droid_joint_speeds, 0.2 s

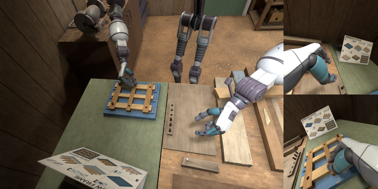R joints 42 54 -70 95 28 -8 97, 630 -166 74, 8 79 -60, 98 -17 -9, 0, tips 21 44 153, 25 71 155, 9 55 79. L joints 56 61 -66 88 62 -17 71, 783 348 221, 28 -68 -68, -92 -39 2, 28, tips 22 -24 153, 22 -92 155, 9 -55 93. Torso joints 552. Camera 1134 376 892, -44 -42 -79, -55 82 -13

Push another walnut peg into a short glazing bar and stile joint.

[-0.01, -0.02, 0.00, -0.03, 0.00, 0.02, -0.01, 1.00, 0.000, 0.000, 0.000, 0.000, 0.000, 0.000, 0.000, 0.000, 0.000, 0.00, 0.00, 0.00, 0.00, 0.00, 0.00, 0.00, 0.76, 0.000, 0.000, 0.000, 0.000, 0.000, 0.000, 0.000, 0.000, 0.000, 0.000]
